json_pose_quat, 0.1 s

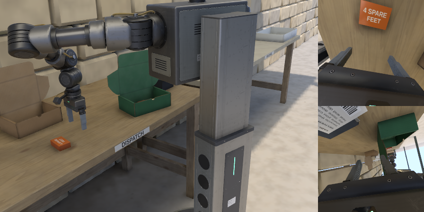R 621 -232 170, -3 87 -50, -100 -3 0, 56. L 372 405 73, 0 -1 -100, 99 12 0, 106. Base. Camera -861 831 645, 76 -53 -37, -58 -81 -3
{"right": {"position": [0.621, -0.232, 0.170], "rotation": [0.348, -0.622, 0.601, 0.360], "gripper": 0.056}, "left": {"position": [0.372, 0.405, 0.073], "rotation": [0.002, 0.665, 0.747, -0.003], "gripper": 0.106}, "base": [0.000, 0.000, 0.000]}

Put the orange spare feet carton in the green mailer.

{"left": {"position": [0.357, 0.462, 0.066], "rotation": [0.002, 0.660, 0.752, 0.002]}}
